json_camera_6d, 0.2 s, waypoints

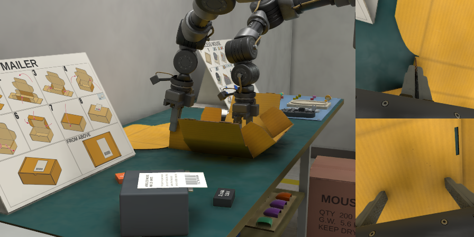R 215 64 1474, 0 98 21, 43 -19 89, 110. L -12 26 1386, -17 94 29, 43 -19 88, 3. Base. Camera 379, -1 -98 -20
{"right": {"position": [0.215, 0.064, 1.474], "rotation": [-0.905, -0.087, 0.417, 0.426, -0.188, 0.885], "gripper": 0.110}, "left": {"position": [-0.012, 0.026, 1.386], "rotation": [-0.887, -0.273, 0.373, 0.430, -0.192, 0.882], "gripper": 0.003}, "base": [0.000, 0.000, 0.000]}

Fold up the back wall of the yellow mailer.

{"right": {"position": [0.217, 0.076, 1.477], "rotation": [-0.907, -0.079, 0.414, 0.421, -0.188, 0.887], "gripper": 0.110}, "left": {"position": [-0.003, 0.022, 1.381], "rotation": [-0.859, -0.385, 0.338, 0.430, -0.182, 0.884], "gripper": 0.004}, "base": [0.000, 0.000, 0.001]}
